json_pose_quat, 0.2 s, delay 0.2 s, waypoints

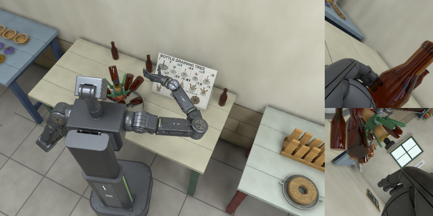R 491 -201 374, 92 39 6, -37 91 -19, 79, tips 12 -7 104, 18 84 106, 4 85 106, -11 86 103, -23 83 88. L 463 255 67, 79 -61 -7, -61 -79 0, 44, tips 14 -10 104, 18 -66 105, 3 -66 105, -11 -67 102, -23 -67 92. Base. Camera -642 -438 1727, 54 8 -84, 13 -99 -1
{"right": {"position": [0.491, -0.201, 0.374], "rotation": [0.725, -0.198, 0.655, 0.076], "gripper": 0.079, "thumb": [0.012, -0.007, 0.104], "index": [0.018, 0.084, 0.106], "middle": [0.004, 0.085, 0.106], "ring": [-0.011, 0.086, 0.103], "little": [-0.023, 0.083, 0.088]}, "left": {"position": [0.463, 0.255, 0.067], "rotation": [0.221, 0.692, -0.236, 0.646], "gripper": 0.044, "thumb": [0.014, -0.010, 0.104], "index": [0.018, -0.066, 0.105], "middle": [0.003, -0.066, 0.105], "ring": [-0.011, -0.067, 0.102], "little": [-0.023, -0.067, 0.092]}, "base": [0.000, 0.000, 0.000]}

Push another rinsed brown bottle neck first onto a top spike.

{"right": {"index": [0.018, 0.085, 0.106], "ring": [-0.011, 0.086, 0.102], "little": [-0.023, 0.085, 0.087]}, "left": {"position": [0.463, 0.255, 0.117], "rotation": [0.218, 0.691, -0.239, 0.646], "gripper": 0.029, "thumb": [0.016, -0.046, 0.094], "index": [0.017, -0.047, 0.101], "middle": [0.004, -0.050, 0.102], "ring": [-0.010, -0.061, 0.101], "little": [-0.023, -0.064, 0.092]}, "base": [-0.001, -0.001, 0.000]}
